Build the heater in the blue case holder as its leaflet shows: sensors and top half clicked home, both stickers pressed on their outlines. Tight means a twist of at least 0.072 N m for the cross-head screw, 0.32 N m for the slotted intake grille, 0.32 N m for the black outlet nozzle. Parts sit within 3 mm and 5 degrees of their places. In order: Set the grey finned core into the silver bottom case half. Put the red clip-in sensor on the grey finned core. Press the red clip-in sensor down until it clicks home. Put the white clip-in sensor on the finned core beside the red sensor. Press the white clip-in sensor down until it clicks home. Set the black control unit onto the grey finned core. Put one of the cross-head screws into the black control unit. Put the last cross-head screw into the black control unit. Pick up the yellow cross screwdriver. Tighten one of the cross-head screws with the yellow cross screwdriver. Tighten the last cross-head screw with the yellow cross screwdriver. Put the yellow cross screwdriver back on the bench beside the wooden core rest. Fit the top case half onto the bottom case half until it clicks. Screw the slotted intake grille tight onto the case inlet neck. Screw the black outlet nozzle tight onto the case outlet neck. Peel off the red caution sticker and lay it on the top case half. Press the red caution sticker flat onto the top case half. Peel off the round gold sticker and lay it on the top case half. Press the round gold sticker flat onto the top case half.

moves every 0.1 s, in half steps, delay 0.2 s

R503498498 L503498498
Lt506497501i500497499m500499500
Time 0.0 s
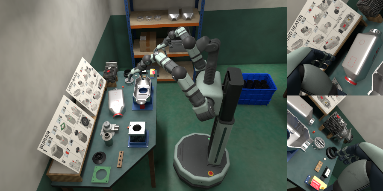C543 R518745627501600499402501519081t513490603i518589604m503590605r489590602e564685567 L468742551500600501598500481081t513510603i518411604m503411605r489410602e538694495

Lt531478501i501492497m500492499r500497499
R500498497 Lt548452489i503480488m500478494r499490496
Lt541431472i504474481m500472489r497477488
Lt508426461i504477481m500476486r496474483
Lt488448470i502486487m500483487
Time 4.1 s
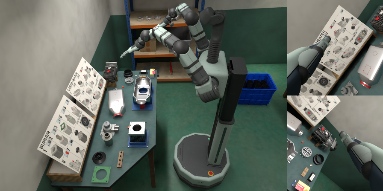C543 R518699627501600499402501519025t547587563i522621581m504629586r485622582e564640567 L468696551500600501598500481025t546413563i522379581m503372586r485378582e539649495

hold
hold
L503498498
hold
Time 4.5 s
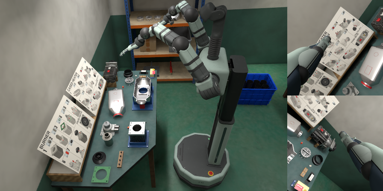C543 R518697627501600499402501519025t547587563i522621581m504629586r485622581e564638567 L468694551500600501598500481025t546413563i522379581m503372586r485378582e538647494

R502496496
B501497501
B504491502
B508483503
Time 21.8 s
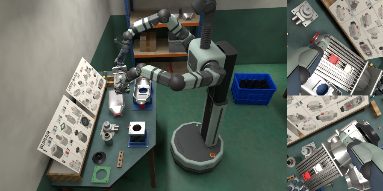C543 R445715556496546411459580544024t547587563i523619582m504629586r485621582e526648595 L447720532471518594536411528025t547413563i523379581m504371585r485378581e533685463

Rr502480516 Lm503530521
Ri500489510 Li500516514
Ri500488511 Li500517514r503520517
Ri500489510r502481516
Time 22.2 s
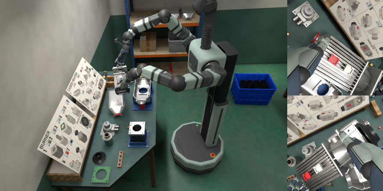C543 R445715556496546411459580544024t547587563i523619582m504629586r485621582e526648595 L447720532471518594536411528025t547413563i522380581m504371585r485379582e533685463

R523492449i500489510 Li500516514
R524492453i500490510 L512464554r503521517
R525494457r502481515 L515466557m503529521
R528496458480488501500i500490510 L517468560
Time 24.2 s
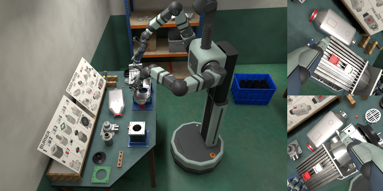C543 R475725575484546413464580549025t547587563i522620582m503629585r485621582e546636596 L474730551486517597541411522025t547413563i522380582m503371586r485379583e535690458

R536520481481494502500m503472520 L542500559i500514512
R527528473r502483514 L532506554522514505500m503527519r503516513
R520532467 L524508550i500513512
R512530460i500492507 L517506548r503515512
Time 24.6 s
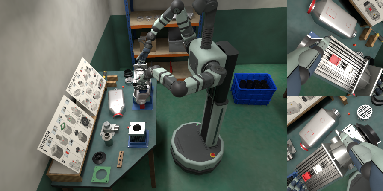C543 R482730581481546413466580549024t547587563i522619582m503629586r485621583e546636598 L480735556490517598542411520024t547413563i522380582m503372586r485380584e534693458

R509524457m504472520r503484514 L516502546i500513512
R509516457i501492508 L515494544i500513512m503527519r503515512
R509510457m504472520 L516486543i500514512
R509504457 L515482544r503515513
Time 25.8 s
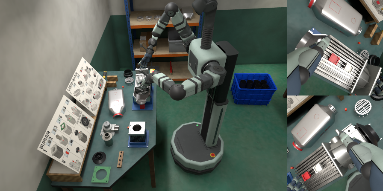C543 R483741581481546413466580550025t547587563i523620581m504629585r485622582e538639599 L481745557490517598542411520026t547413563i523379581m504370585r485378582e532698459

R505506461477490503500m503473520 L511482553518512506500
R501514466474490503500i499493507 L511488555518512506500
R502518468474492505500i499493508m503473520 L509492557518514506500m503530522
R502520468474492505500 L509494559515514506500
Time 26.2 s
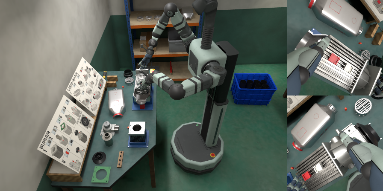C543 R483743582480544413466581549026t547587563i523621581m504630584r485622581e535641602 L481748558491520598542412522026t547413563i523379581m504370584r485378582e531698461

R502518468472492504500 L512494560515514506500
R504518463 L515496557518512506500
R505518461475490504500m504472521r502482516 L515498554519512505500
R506520459474490505500i500491509m504471521 L515500552518512504500i500515512m504530522
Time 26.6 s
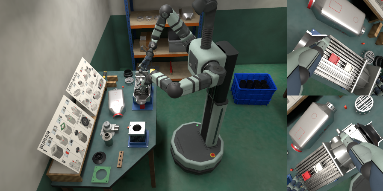C543 R483750585478541411466582546026t547587563i522622580m504630584r485623580e528646607 L480753561492524597544414525026t547413563i523379581m503370585r485378582e529699465

R506520457m504471522r502481516 L514500553518512504500
R503518459474492503500r502481516 L518502555519512505500i500515513
R503516459472490504500m504470522 L518500555519512505500
R504512456474490505500i500491510r502481516 L519498554
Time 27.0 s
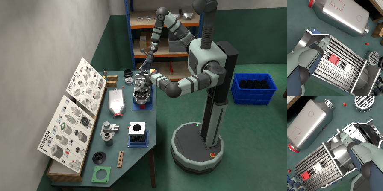C543 R483757586478539410466583544026t547587563i522622580m504630584r485622581e522652612 L480759562492527596544415528025t547413563i523380581m504370585r485378582e528701468

R506512452i499490510 L519500554520512502500i499516513r501515513
R503516452i497491509m501470522 L518506552i497515513m501530521
R500522454472490500500i496491509 L515510554522514498500i497515513m500530521r499514513
R497526454r496483514 L515514554i496514512
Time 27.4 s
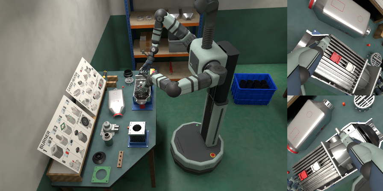C543 R484759587477539411464582545024t547587563i526620582m508628586r490620583e519655614 L480761563490529595546417531024t547413563i526381582m507372586r489379583e527702470

R494504502500500500500i496492507m499473519r493484513 L494502502500500500500r498513511
R493502501i495493506m497474518r491485512 L494500502
Ri498501499m498480511r495488508 Li495508507m497523513r497508507
Ri501507494m497487507r497495504 Li496500501m498515509r497503503
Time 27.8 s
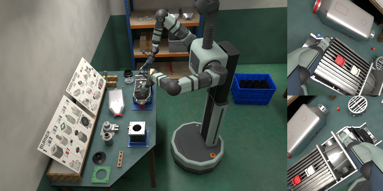C543 R482761590474547415466578553014t547587563i521612589m507615598r486608594e520654609 L478763561487536592546420538012t547413563i523392592m506384597r487390593e526700471

Ri502507493m497490506r498497502 Li497498499m498512508r497502501
Ri502505495m497491506r498498501 Li498497497m498511507r498499499
R503498475m497493505r498500500 L509496521i499498498m498510507r498499499
R502500470m496494504r498501499 L508498527i500498498m498511507r498498499
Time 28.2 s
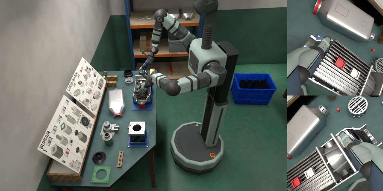C543 R483761590475544414465579550018t547587563i522620582m506617597r485609593e520654612 L479762561488534593547419536015t547413563i520389591m505382596r486388592e526700470

R501500469r498502499 L508498529510504497500i501496497m497510507r499498498
R500502467m496492505r498501499 L508498532i501497497m497510507r499499498
R500504467m496492506r498501499 L508500532i501498498m497510508r499499498
R500506467m496490508r499500500 L507500535i501498498m496509507r499499498
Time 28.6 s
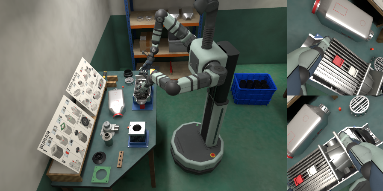C543 R483760588475544414465578551022t547587563i523621581m505624591r485616588e520654610 L479762563487534593546419536020t547413563i520384586m505376591r485383587e526700472

R498506468m496490508r499499500 L507502535i501499499m496511509r500499498
R497506467m496490509r498499500 L507502535i502499499m496511509r500500499
Rm496490510r498500500 L508502532m496511510r500501499
Rm496489511r498498502 Lr499501500
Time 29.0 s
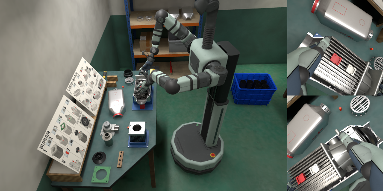C543 R483760586474546415465578552026t547587563i523622580m504629585r485621582e520653607 L479762565487535593546420537024t546413563i521380582m505372586r485379583e525700474

Ri500497503r498498503 Lm495512511r499501500
Li501502502r499502500
R500506477i500496504r499497504 L507502528
R499508473i500497504 L506502531r499501499
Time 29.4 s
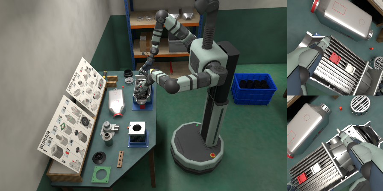C543 R482760585474546415465578553027t547587563i522623578m503630584r485623580e520653606 L479762565487535593546420537026t546413563i522378580m504370584r485377580e525700475

R498508468i500496505m497487513r498496504 L507500535i501503504m495514514
R497506464i500495506 L509500537i502504504r499503502
R497506461i501495506 L509500537r500504504
R496506460i500493508m498486514r498494506 L510500538i501507509m496518518r500505506
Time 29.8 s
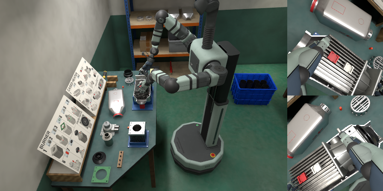C543 R482761584474547416466577554028t547587563i522624577m503632582r485624579e520653604 L479762567486536592546420538029t546413563i522375576m503367580r485375575e524699476

R498506458i501492509m498485515r498494507 L510498538i501508510m496519519r500506507
Ri501491511m498484516r498492509 L510498538i501509511r499506509
Ri501490512m499482517r498491510 Li501510512m496521520r499507509
Ri501489513m499482518r499490511 Li501511513m496521521r500508510
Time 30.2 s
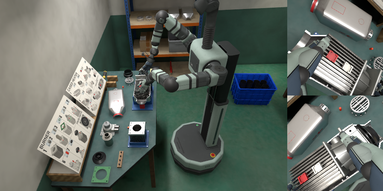C543 R482761583473548417466576555029t547587563i522625575m503633580r485626576e520653602 L479762567485537592546421539030t546413563i523375575m503366579r485374574e524699477

Rm499481518r499490512 Li501511513m497522521r500508510
Ri501488513m499480518r499490512 Li501512513m497521520r500509511
R498502458i501487514m499480519r498489512 L509496541i501512514m497522521
R498500456476490501500i501486514r498490511 L514494543520510499500i502511512m497523521r500509511
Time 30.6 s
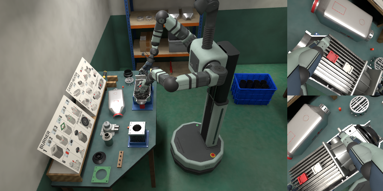C543 R482761584473549417466576556028t547587563i522624576m503632581r485625578e520653602 L479762567485538591546421540029t546413563i522376576m503367580r485375576e524699478

R500498452475488504500i501486515m499480518r498490511 L515490544521510501500i502512513m497524521r500509511
R501494450477488506500i501485515m500479519r499488512 L518488545522510503500i502514515m497526522r500510512
R505494448478486507500i501485516m500478520 L518486545522508503500m498525522
R505492448478486507500i502484517r500487513 L520484545524508504500i502515515m498526522r501511513
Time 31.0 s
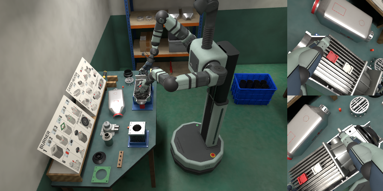C543 R482761584472549417465575556028t547587563i522624576m502632582r484625578e521652602 L479762567484538591547422541029t546413563i522376576m503367580r484374576e524699477

R503490446478486507500i502483517m502477520 L520484545524510504500i502516516m498527523r501512514
R503490446478488507500i503482518m502476521 L522484544524512504500i502517516m499527523r501513514
R505492448477488506500i503481519m503475522r502486514 Li502516516m499528523r502516516
Ri504481519m503475522 Li502517516m500529523r502517517
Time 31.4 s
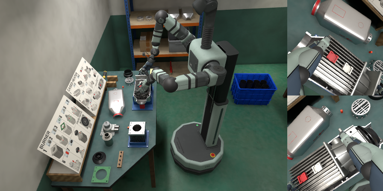C543 R482761583472549417462574556029t547587563i521625576m501632581r483625578e521652602 L480762567481537591549423541028t546413563i522376577m502367581r484374577e525699476

R502490448i504480519m503474522r502485515 Li502517516m500530524r502515516
Ri503478520m503473522r502485515 Li502518517r502516516
R503490446478488505500i503477520m503472523 Lm500530523r502517517
R503488446i503477520m504472523r503484516 L519480549i502519517m500531524r502518517
R503486446i503477520m503471523r502483516 L520476548524512501500r502519518
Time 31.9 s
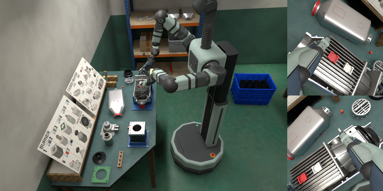C543 R482761584472548417462574556028t547587563i522624577m502631582r484624578e521652603 L480762567481537591549423541027t546413563i522377578m503369582r484375578e525699476

R502482448i503477519m503471523r502483516 L520472548i502520518r503519518
R502478448478486505500i502476519m503470522r502482516 L519468549524512501500i502520518m501531523r503520518
R502478448i503476519m503470522r503482516 L517466550i502521518m501532523
R502480448i503476519 L517464553522510503500r504520517
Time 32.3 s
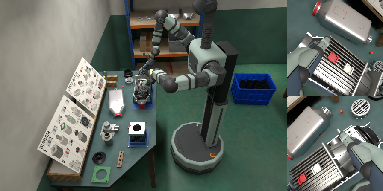C543 R483760584472548417462574556026t547587563i522622579m503630584r484623580e522651603 L480762566480537591548423541027t546413563i522378579m502369583r484376579e525699475

R502484448 L517468553m502531523r504520517
Rm503471521 Li503522518r504520517
Ri502476518
Li503522518m502530522r505521517
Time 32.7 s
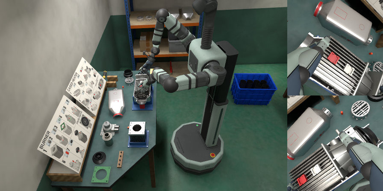C543 R483758584472548417462574556025t547587563i523621581m503629586r485622582e523650603 L480760565479537591548423542026t546413563i522378580m502370584r484377580e525698475

Li503523518m503530522
R500488449
R501490450477486506500 L517474553522516505500
R503492452476486509500 L515476552r504521517
R501494450 L515480552523514507500
R500498449478488507500i501476518m504472520 L515482552522514505500i502522517
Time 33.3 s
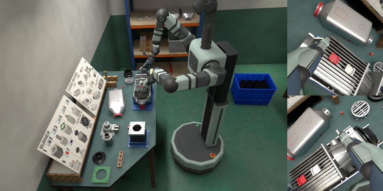C543 R483758585472548417461574555025t547587563i523621581m503628586r485621582e523651605 L481761565480537591549423542025t546413563i523379581m503371585r485378582e525698475

R500500449 L515486552521514504500
R500502452477486506500m504473519 L514488550
R497502451 L515490552521514504500
R500504452477486506500i501477517m504474519r502485512 L517490550
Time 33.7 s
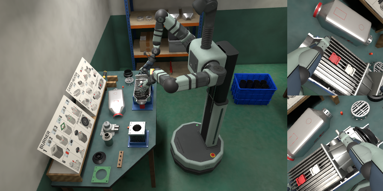C543 R483760585471547417460573555024t547587563i523620582m503628587r485621583e521653606 L480762565479537591550424542024t546413563i523380582m503372586r485379582e525699475

R499504450 L515492552
R497504448i500478517r500487511 L513492551i499520515m500527519r502519515
Ri499479516m502476517 Li499519514r501518514
Rr499488510 Lm499526518
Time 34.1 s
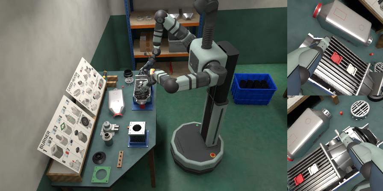C543 R484761586471547417460573555023t547587563i524619583m505627588r488619585e519654607 L481763565479537590551426543023t546413563i525381583m506373587r488380583e525700476

Rm501477517r498488510 Li498518513r500517513
Ri498480515m501477516r498489509 Li498517513m499524517
R496498450m501478516r497489509 L515486552i498516512m498523516r499516513
R496494450m501478516 L515482552i497516512r499515512
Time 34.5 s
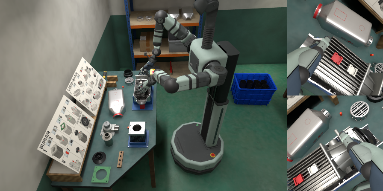C543 R484762586470548417460572556023t547587563i524619583m505627588r488619585e519654606 L481763565478538590551426543022t546413563i525382584m505374588r487381584e525700476

R497488448i498481515m501479515r497491508 L515478552i497515512m499522516
R500482449 L517472550m499522516r500515512
R500478449m503480515r498492508 L518470552521512501500i499515512m500521516r501514512
R504478451475486507500i500481515m504480515 L520468551i499514512
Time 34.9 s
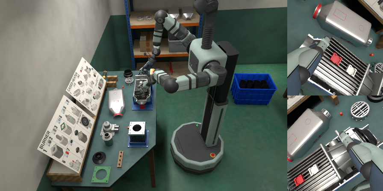C543 R483761586471547417460573555024t547587563i522620582m502627588r485620584e520653607 L480763565479538590551425543023t546413563i522381583m503373587r485380583e525699475

R506478452i502481515r501491509 L523468548522512505500r503514513
R504482453479486509500r502491509 L520470548i501515513m503522517r504515513
R504486451480486511500m506479517r502491509 L519476546521510507500i502516513
R501488450482486509500i503480516m507479517r503491509 L516478546521510507500i503516514m504523518r505515513
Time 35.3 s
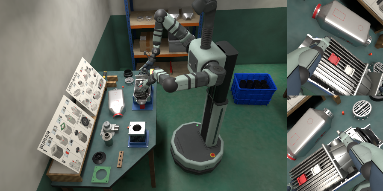C543 R483759585472545415459574553025t547587563i520621581m501629585r482622582e521652609 L481761566479537590552426543025t546413563i520379581m501371585r482378581e525698475

Ri501487510r503490510 Lm505523518r505515514
Ri500511491m508476522r504488514 L514480543r505515513
Ri500516487m508475524r505488514 Li501515512
Ri500513489m509473525r505486516 Lm504522517
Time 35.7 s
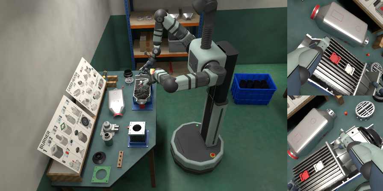C543 R484760584473544414456573552020t547587563i523604595m500634578r481627574e520653610 L481761567478536591553426542024t546413563i522380582m502371586r484378582e525698475

Rm509472526r506485517 Li501514512
R499486457m509470527r507483519 L516478543i500514512
Rm510469528r507481519
R500486454m510468528r507480520 L516478546i500513512
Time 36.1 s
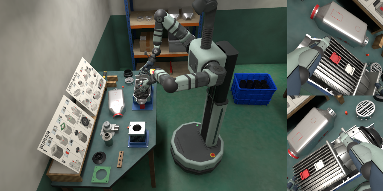C543 R484760584473543414456574551028t547587563i523620582m501635577r482628574e520653610 L481761567478535591553426542024t546413563i523381582m504371586r485378582e525698476

Rr507480520 Lr504516514
R501486453482490506500m509467527r507478521 Li499514512
Ri499500500r507477522
Rm509468527r507476522 Lm503523519
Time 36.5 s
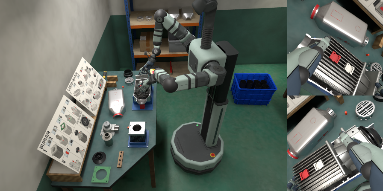C543 R484760584472544414456573552028t547587563i523620582m503635577r484627574e520653610 L481761567477536591553427542025t546413563i523379581m504371585r485377581e525698476

R500484454i498500499m508467527r506475523 Lr504517515
Ri498501499r506474523 Lm503524519
R500482454 L516476546520512502500r503518516
R500480452484490505500i498501499r506473524 L518474545521512504500i499515513
R500478452r506472524 L518472545522512503500m503525519r503519516
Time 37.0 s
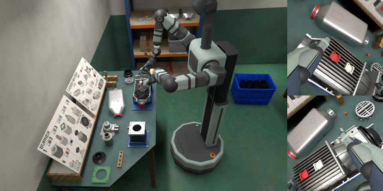C543 R484760584472544415456573552027t547587563i523620582m504634578r485626575e521653609 L481761567477536591553427542026t546413563i523379581m504370585r485377580e525698476

R503478449485488507500i497501499 L519472544524512504500i498515513
R506480449485488510500r506471524 L519472546522512505500
R506484449483488511500 L522476547521512507500m503525520r504520517
R504486453482486509500i497501498 L524478547522510508500i499515513
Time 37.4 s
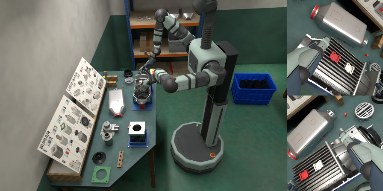C543 R484758584472546416455571554027t547587563i523620582m504634578r484626575e522651607 L481760567476534591554426541025t546413563i523379581m503370585r485377581e525698475

R507488454480486511500 L524478547522510508500m503526520
R505488455480486511500r507471524 L526478549520512509500i499515514
R505488455480486511500 L523478551519512508500r504521517
Ri498500500 Lm504527520
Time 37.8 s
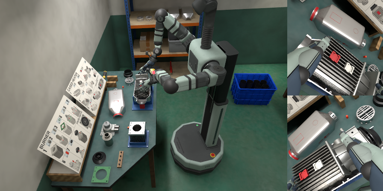C543 R485758584471545416451569554028t547587563i522621581m504634579r484626576e521652610 L483760567474532591556429542025t546413563i523379581m503370584r485377580e525699474

Ri499500500m508468526
R501486453 Lr504522518
Lm504527520
Li498514513
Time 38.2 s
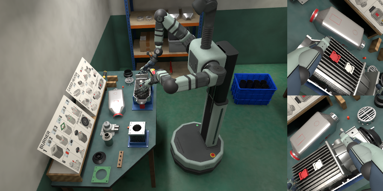C543 R485759584471545415449568553028t547587563i522621580m504634579r484626576e521653611 L483760567472533590558430543025t546413563i523379581m503371585r485378581e525699475

R503486452482488506500 L519478549521514504500
R506488452482488509500 L521480549521514507500
R508490453482488512500 L523480545522514508500i499514512m504528520r505522518
R506488452482488512500i500500501 L523480545523514510500r505523518
R506488452482488512500 L524482547521514511500m504528520
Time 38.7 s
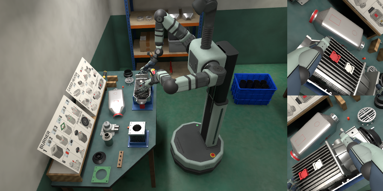C543 R486759584470544416447566554028t547587563i522621580m504634579r484626576e520654612 L484760566472531591560432542025t546413563i522379581m503371585r485378581e525700474

R504488453482486512500i500499502 L523480548520514509500i499515512
R505490455482486512500i500498502 L521480549519516508500
R505490455482488512500i500499501r508470524 L521480549519516508500
Ri500499501 L520480548i498514512r505523518
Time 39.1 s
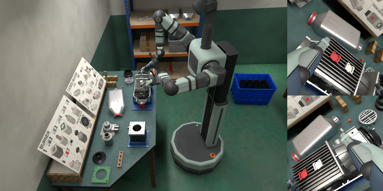C543 R487760584468543416443563554027t547587563i522620582m504634579r484626576e518657616 L484761566470529591564436542025t546413563i523380582m503371585r485378581e525702473

Ri501501499
hold
Lm505527520
Ri500500499
R501486453 L519480546
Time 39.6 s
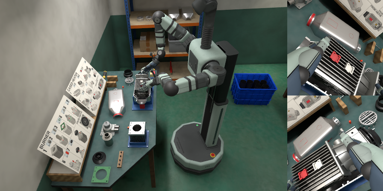C543 R487760584466542416443562554027t547587563i523621582m504634579r485626576e517659618 L485761566469529591565436542024t546413563i522380582m503371585r485378581e525703473

R501490453481484505500 L519482546518514501500
R501494453 L519486546i499514513
R498496453481486502500 L516488546520514499500
R498496453 L516490546
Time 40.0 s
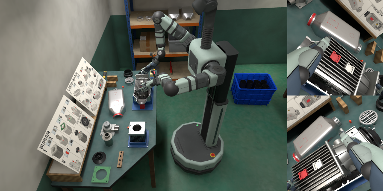C543 R488761584467542415442562553027t547587563i523620581m504634579r485626576e517660619 L485762566469529590564436543025t546413563i522380582m504371585r485378581e525703473

R500496452i500500501m507468526 L518490545r505524518
R501492453r506471524
L516480546i499514512
hold
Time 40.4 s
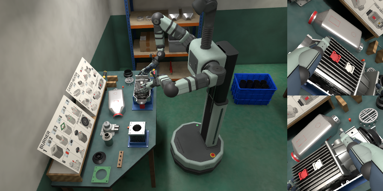C543 R487763583468542415443563553028t547587563i523621581m504634579r485626576e515662619 L485765566469529591564435542025t546413563i522380582m504371586r485378582e525705473

Ri500500499m506468526
R501486453
R500490454i500500499 L517480548i499513512
R500492454 L516484546
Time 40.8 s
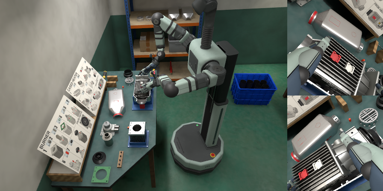C543 R487763584468542415443563553027t547587563i523620581m504634579r485626576e515662619 L485765566469529591564436542024t546413563i522380582m504371586r485378582e525705473

R501496456 L516488546
R501498456 L514490547518516501500i498512511
R501500456 L514492547
R500498452482488504500r506471523 L517492548r505523518
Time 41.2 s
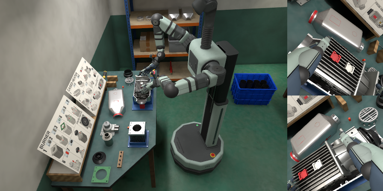C543 R487765584468542415443563553027t547587563i523620581m504633580r485625577e514664620 L485767566469529591564435542025t546413563i522380582m504371586r485378582e525706473

R500496452m505469525 L518490545520516502500i499512510
R500496454 L518488545
R502496455481488505500i500499501r505471523
R500494454
